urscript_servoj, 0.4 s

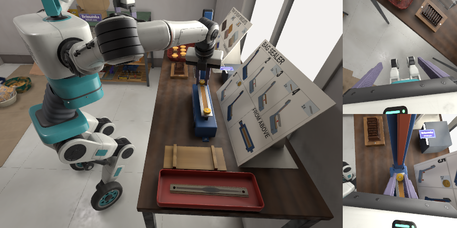R joints 4 116 -9 101 -54 61 -29, 444 -457 98, 34 20 -92, 51 -86 0, 24. L joints 127 13 -92 89 -54 97 -102, 372 6 210, 0 0 -100, 0 -100 0, 128. Torso joints 213. Base. Camera -114 -870 504, 51 56 -66, 74 -67 1
servoj([0.0672, 2.0306, -0.1517, 1.7605, -0.9450, 1.0612, -0.4975]) # right
rq_move(207) # right
servoj([2.2133, 0.2312, -1.5982, 1.5613, -0.9424, 1.6917, -1.7805]) # left
rq_move(0) # left
set_torso([0.213])
set_base([0.000, 0.000, 0.0000])

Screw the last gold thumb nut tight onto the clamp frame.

servoj([0.0527, 2.2596, -0.2453, 1.9350, -1.0063, 0.8101, 0.1270]) # right
rq_move(224) # right
servoj([2.2143, 0.2301, -1.5981, 1.5605, -0.9429, 1.6919, -1.7803]) # left
